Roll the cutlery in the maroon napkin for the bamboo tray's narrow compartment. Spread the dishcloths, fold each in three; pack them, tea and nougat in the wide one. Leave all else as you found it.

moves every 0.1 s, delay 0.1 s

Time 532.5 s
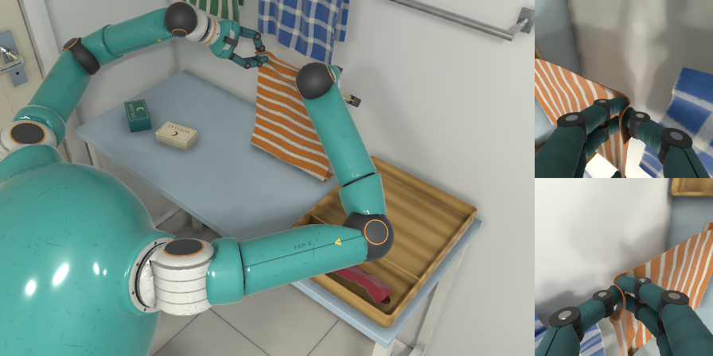C543 R534671514524557579461580454000t500492646i512501646m488501647e544681410 L494670548574557536539420546000t500504646i512495648m488495647e386670543

hold
hold
hold
hold
hold
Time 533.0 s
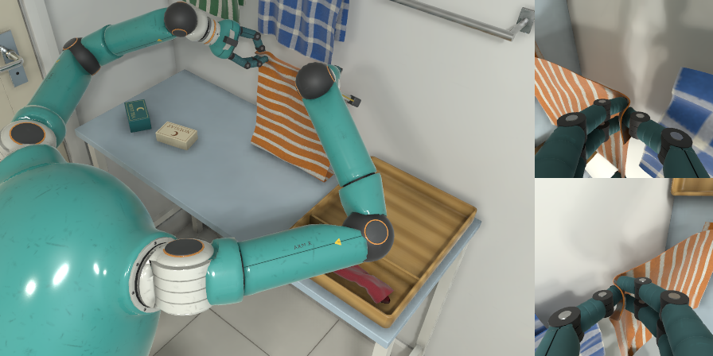C543 R534671514524557579461580454000t500492646i512501646m488501647e544681410 L494670548574557536539420546000t500504646i512495648m488495647e386670543

R488508486498500503500 L488509486497500502500
R476516473495499506500 L477518472494500504500
R473519468494499506500 L473521468493500505500
R474521469493500506500 L474522469493500506500
R479523475493500506500 L479522475493500506500e489499500
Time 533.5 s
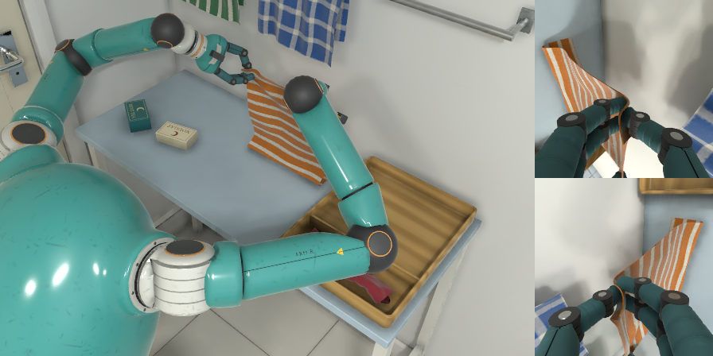C543 R525678503519563575456574449000t500491646i512501646m488501647e545682406 L485678537571564531544427552000t500504646i512495648m488495647e381672543

R483522480493500506500 L484522481493500506500
R485522482493500506500 L486522483493501506500
R486522483493500506500 L486522483493500506500
R486522484493500506500 L486522483493500506500
R486522483493500506500 L486522483493500506500
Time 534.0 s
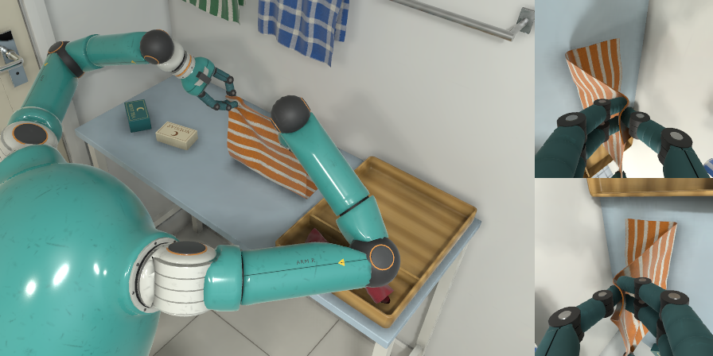C543 R515690492512574566448562441000t500491646i512501646m488501647e546686401 L476691526563574522551439560000t500504646i512495648m488495647e376673543

R486522483493499506500 L486522484493500506500
R486522484493499506500 L486522484493500506500
R485522484493500505500 L486522483494500505500
R485521484493500505500 L486522483494500505500
R486522483493500506500 L486522484493500506500
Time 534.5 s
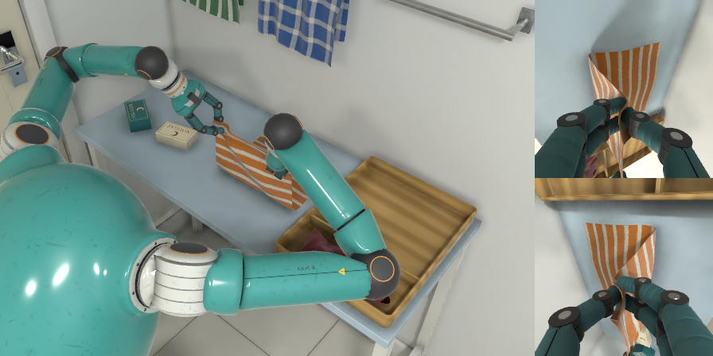C543 R507703483503583556443548433000t500491646i512501645m488501647e546691398 L468703516555582512556452567000t500504646i512495648m488495647e373677543

R486522483493500506500 L486522484493501506500
R486522484493500506500 L486522483493501506500
R486522484494500505500 L486522483493500506500e496505500
R486522483494500505500e500508492 L486522483494500506500e496505500
R486522483493500506500 L487521484494500506500e497506500
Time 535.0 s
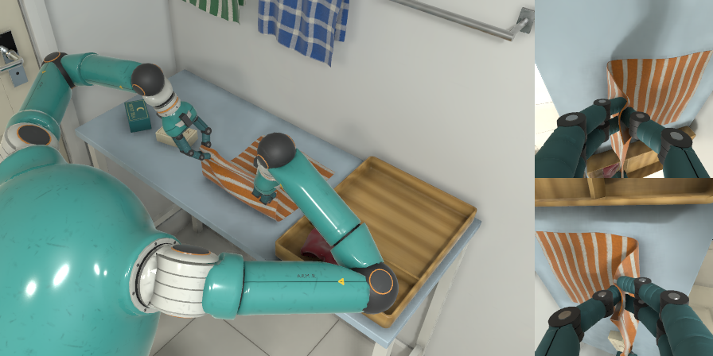C543 R499716473494589546438533428000t500491646i512501645m488501647e545696394 L459716507546589501561468572000t500504646i512495648m488495647e371681543

R486522484493500506500 L487522484493500505500
R486522484493500506500 L486523484493500505500
R486522484493500506500 L485522483493500506500
R486521484494500505500 L486521483494500506500
R488518486495500504500 L488518486495500505500
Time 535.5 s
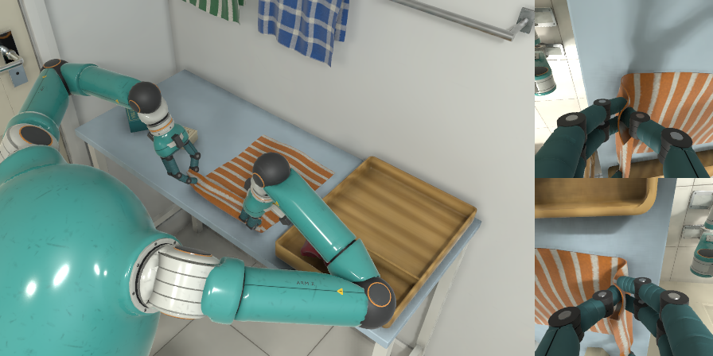C543 R491728464484593534435517425000t500491646i512501645m488501647e544701390 L451728497536593490564483575000t500504646i512495648m488495647e368686543

R490514488496500504500 L491514489496500503500
R493510491496500503500 L493510492496500503500
R495507494496500503500 L495507494497500503500
R496505496 L497505496498500502500
L498503497
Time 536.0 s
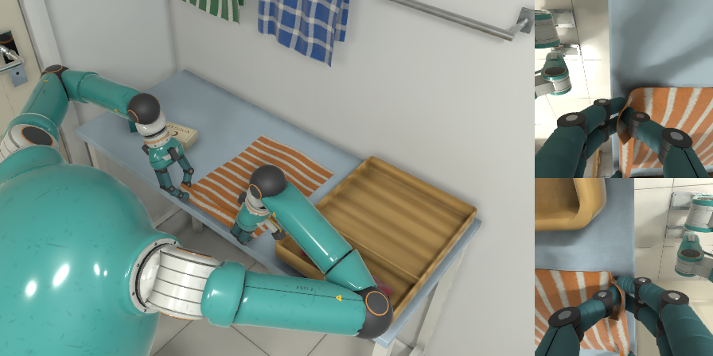C543 R486734458478594527435507425000t500491646i512501645m488501647e543706387 L447734492530594483564493576000t500504646i512495648m488495647e367690542

R499501499
hold
hold
hold
R500499499499499501500t500514493i500493497m500491495 L498500500499501501500t500486492i500512494m500509495
R500498498497499502500t500497498i500511501m500509500 L497499500497501503500t500505498i500494499m500493499
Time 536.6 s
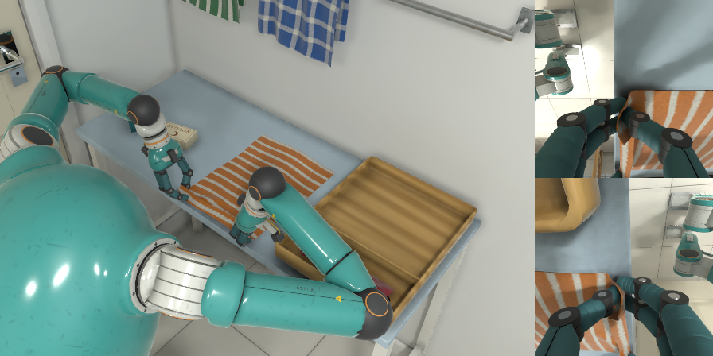C543 R486735458478594527435507424000t500491646i512501645m488501647e543706387 L447735492530594483564493576000t500504646i512495648m488495647e367690542

R499497498496500502500t500477500i500525502m500527501 L497497499497500504500t500527500i500476500m500475500
R498497498495500502500t500471500i500530502m500532500 L498497498498500504500t500529501i500469500m500470501
R497497497495500502500t500474500i500529500m500527499 L498497497498500504500t500530500i500472499m500473500
R497496497495500501500t500487499i500518499m500517499 L498497497498500505500t500516499i500484499m500485499
L499498498m500494499
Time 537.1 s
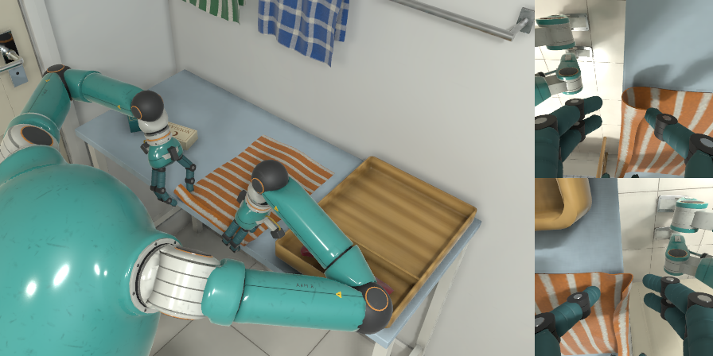C543 R485733456474595519435498424052t500463646i512532647m488532647e543705390 L445733491523595478565502576052t500535646i512466647m488466647e369689543

Rt500499500 Lt500502500i500498500
Ri500501500
hold
hold
hold
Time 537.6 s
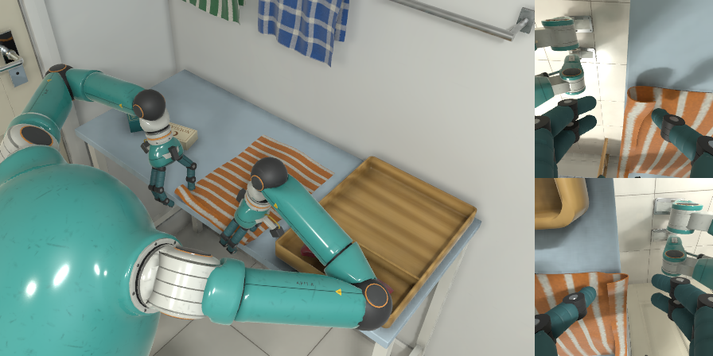C543 R485733456474595518435497424060t500461646i512538646m488538647e543704391 L445733490521595478565503576060t500539646i512462647m488462646e370689543

hold
hold
hold
hold
hold
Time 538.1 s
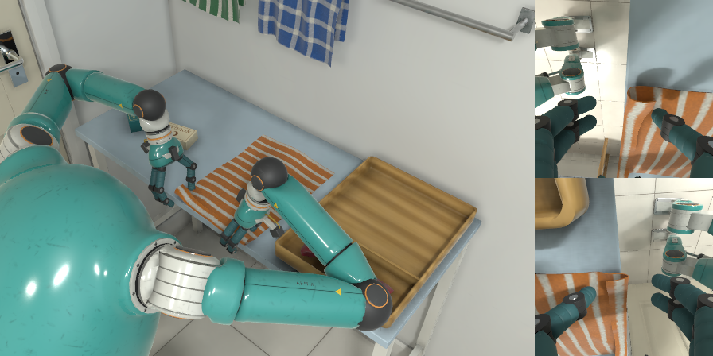C543 R485733456474595518435497424060t500461646i512538646m488538647e543705391 L445733490521595478565503576060t500539646i512462647m488462646e370689543

hold
hold
R500502500494500501500 L500502500498500505500
R499504500489500502500 L500504499496501510500
R497503499489499502500 L499503497496501511500
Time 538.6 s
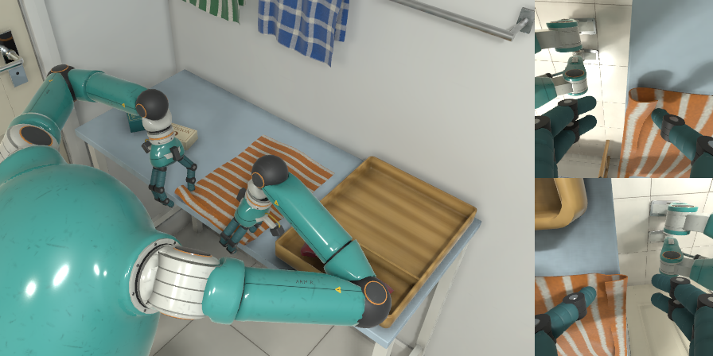C543 R485733456473596512435491424060t500461646i512538646m488538647e543705392 L445734490516596476565508576060t500539646i512462647m488462646e371690543

R496501496491499501500 L497501495498501509500
R494500493493500501500 L494500492498501507500
R493500492495500502500 L493499492498500505500
R492500491496500502500 L493499492497500504500
R492500491496500502500 L493500491497500503500
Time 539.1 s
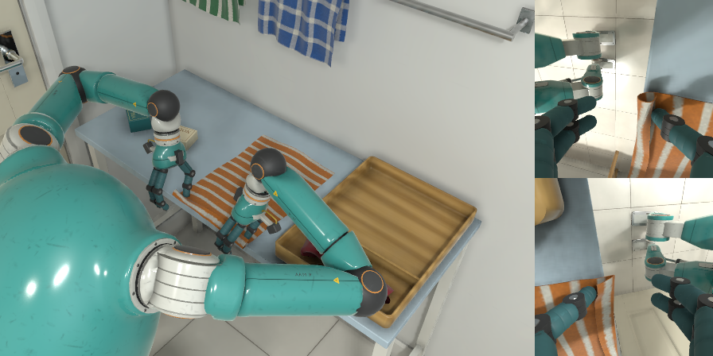C543 R482734453470595498436479426060t500461646i512538646m488538647e542705398 L442734487502596471564521574060t500539646i512462647m488462646e378691543

R492500491497500502500 L492500490497500502500
R492500490498500502500 L492499491498500502500
R492500490498500502500 L492500491498500502500
R493500491498500502500 L493500491
R494500494498499502500 L495500493498500501500
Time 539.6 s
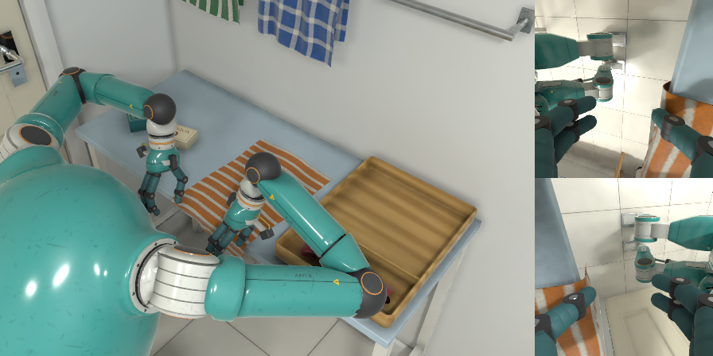C543 R477734447467594494437473427060t500461646i512538646m488538647e542706398 L437734481499594467562527573060t500539646i512462647m488462646e378691543

R496500496498500502500 L496500495498500502500
R498500497
R499500499 L499500499
hold
hold
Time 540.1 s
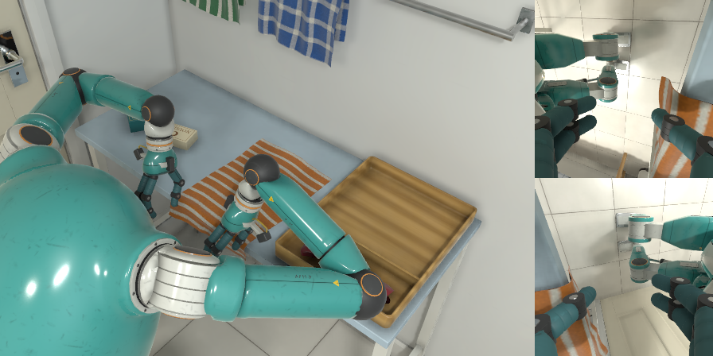C543 R475734445465593492438470427060t500461646i512538646m488538647e542706397 L436734479497594465562529573060t500539646i512462647m488462646e378692543

hold
hold
hold
hold
hold
